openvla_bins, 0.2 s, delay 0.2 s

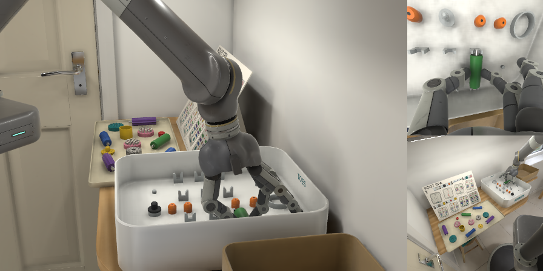R 76 155 961, 22 90 36, 96 -27 8, 19, tips 0 -21 176, 30 94 176, 0 21 178, -30 98 175. Base. Camera 539, 0 -94 -34

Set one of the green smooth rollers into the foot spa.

128 124 128 128 128 128 41 128 126 128 128 128 128 128 132 128 128 128 128 128 128 128
